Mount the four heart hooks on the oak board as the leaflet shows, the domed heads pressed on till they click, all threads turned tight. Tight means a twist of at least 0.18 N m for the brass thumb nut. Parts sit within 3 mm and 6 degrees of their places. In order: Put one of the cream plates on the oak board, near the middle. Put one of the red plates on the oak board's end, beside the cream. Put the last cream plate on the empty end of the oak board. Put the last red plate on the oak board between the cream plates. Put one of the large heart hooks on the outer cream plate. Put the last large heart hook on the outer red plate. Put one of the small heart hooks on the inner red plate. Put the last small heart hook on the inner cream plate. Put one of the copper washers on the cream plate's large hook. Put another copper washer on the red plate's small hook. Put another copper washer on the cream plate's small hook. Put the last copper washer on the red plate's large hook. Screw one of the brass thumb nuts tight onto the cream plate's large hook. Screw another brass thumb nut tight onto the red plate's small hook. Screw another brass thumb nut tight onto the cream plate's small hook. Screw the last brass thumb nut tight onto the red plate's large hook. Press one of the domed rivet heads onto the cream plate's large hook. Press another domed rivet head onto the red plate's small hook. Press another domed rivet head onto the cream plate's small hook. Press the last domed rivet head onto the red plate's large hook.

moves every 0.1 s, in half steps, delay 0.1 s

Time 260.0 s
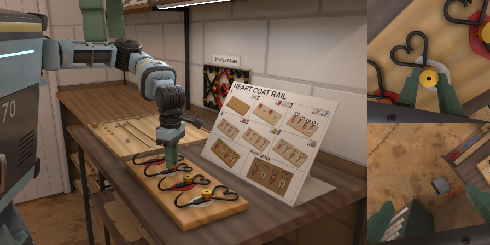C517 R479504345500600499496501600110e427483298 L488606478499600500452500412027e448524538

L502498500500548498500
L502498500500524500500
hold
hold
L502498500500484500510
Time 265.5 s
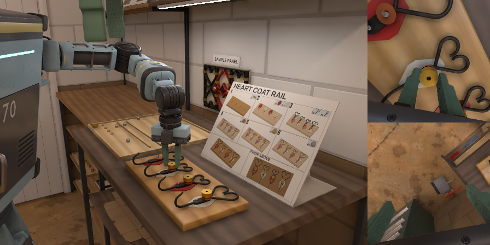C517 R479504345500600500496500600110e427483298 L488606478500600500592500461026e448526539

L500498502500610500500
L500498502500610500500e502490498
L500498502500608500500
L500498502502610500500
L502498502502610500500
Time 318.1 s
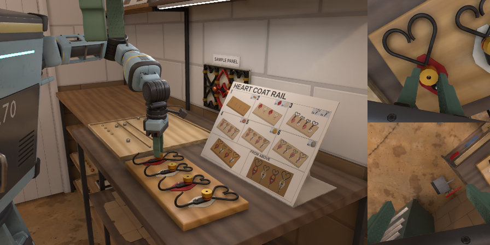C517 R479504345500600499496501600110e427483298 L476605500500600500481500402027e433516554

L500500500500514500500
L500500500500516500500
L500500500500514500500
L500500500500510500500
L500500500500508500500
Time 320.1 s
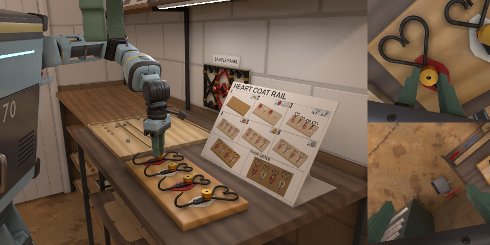C517 R479504345500600499496501600110e427483298 L476605500500600500463500407027e433516554

hold
L500502500500506502500
L500502500500510502500
L500502500500510500500
L500502500500508500500
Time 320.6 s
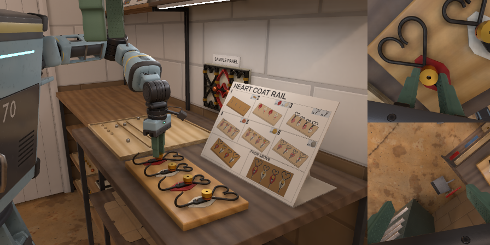C517 R479504345500600499496501600110e427483298 L476605500499600500459500409027e433516554

L500502500500506500500
hold
L500502500500504500500
hold
hold
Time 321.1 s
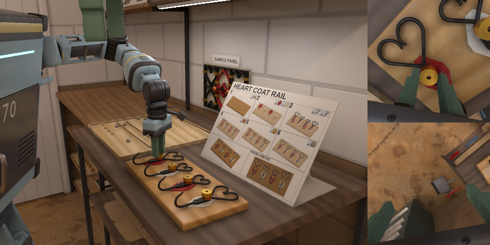C517 R479504345500600499496501600110e427483298 L476605500499600500455500411027e433516554

L500502500500500500510
L500502500500496498507
L500502500500484498500
L500500500500470500500e500496500
L500498500500464500500
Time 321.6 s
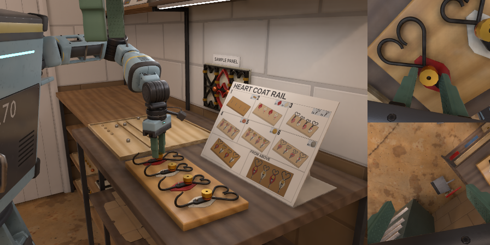C517 R479504345500600499496501600110e427483298 L476606500500600500459500409034e433516554

L500498500500466500500
L500500500500476500500
L500502500500488500500
hold
hold
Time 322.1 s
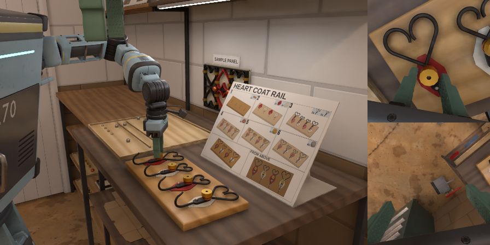C517 R479504345500600499496501600110e427483298 L476605500500600500483500401034e433516554

L500500500500500500476
hold
hold
hold
hold
L500500500500506500500
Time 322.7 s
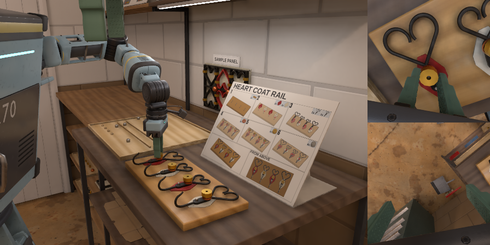C517 R479504345500600499496501600110e427483298 L476605500500600500484500401026e433516554

L500500500500512500500
L500500500500514500500
L500500500500512500500
L500500500500510500500
hold
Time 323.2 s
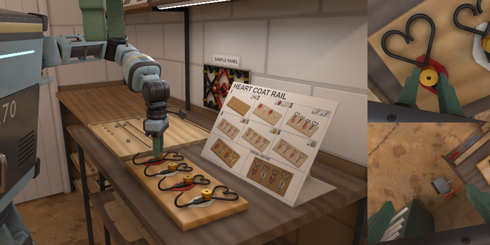C517 R479504345500600499496501600110e427483298 L476605500500600500476500403026e433516554

hold
L500500500500504500511
hold
hold
hold
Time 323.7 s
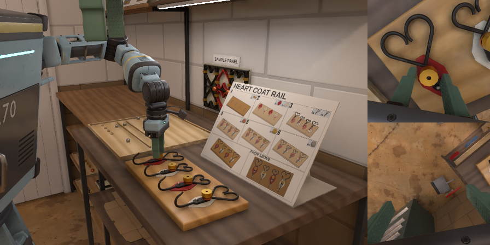C517 R479504345500600499496501600110e427483298 L476605500500600500474500404037e433516554

L498496500
L497478505
L492462512500492500500
L483464528500464500500e465482523
L475476541500436500494
L474486545500422500500
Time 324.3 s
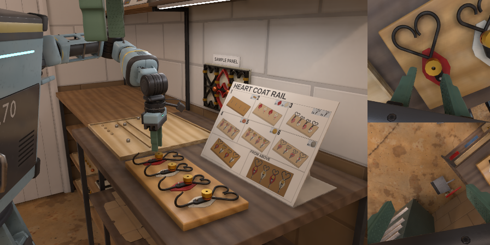C517 R479504345500600500496500600110e427483298 L474599503500600500485500401037e428514557

L473496541500418500500
L475500539500418500500
L477502539500416500500e459506520
L477504541500416500500e458504518
L475506541500416500500
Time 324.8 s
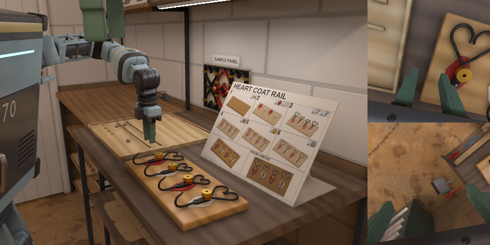C517 R479504345500600500496500600110e427483298 L467598515500600500559500419031e415515565

L475506539500416500500
L475508539500416500500
L475506541500416500500
L475506541500416502500
L477506539500418500500
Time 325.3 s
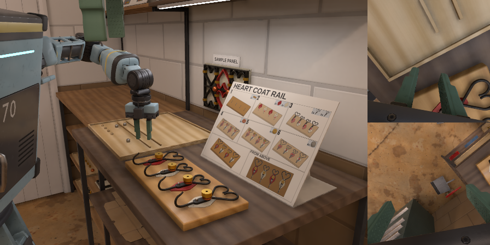C517 R479504345500600500496500600110e427483298 L460599526500600500599500486031e402519569

L477506539500416500500
L475506541500416500500
L475506541500416500500
L475506539500416500500
L475506539500416500500
